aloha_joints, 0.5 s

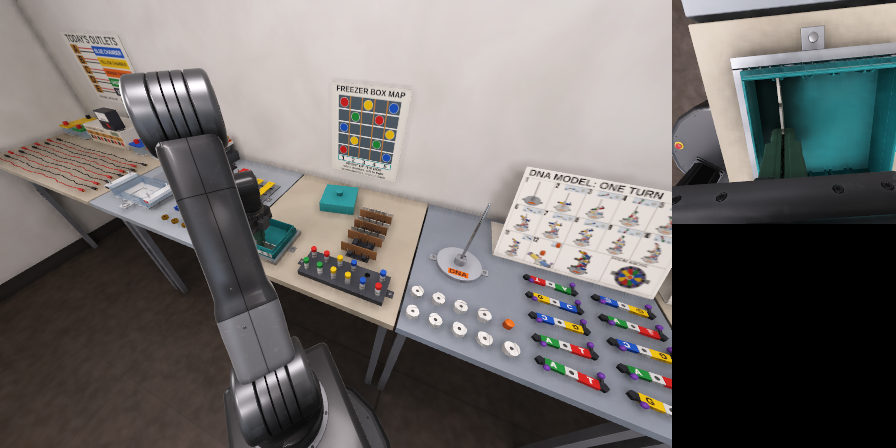R joints -1 41 90 0 50 -39, 546 -56 840, 0 0 -100, 65 -76 0, 1. Torso joints 395. Base. Camera -93 -36 1443, 67 -32 -67, -43 -90 0
[-0.020, 0.708, 1.565, -0.005, 0.868, -0.680, 0.01, 0.395, 0.000, 0.000, 0.000]

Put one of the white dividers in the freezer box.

[-0.019, 0.707, 1.567, -0.004, 0.869, -0.682, 0.14, 0.395, 0.000, 0.000, 0.000]
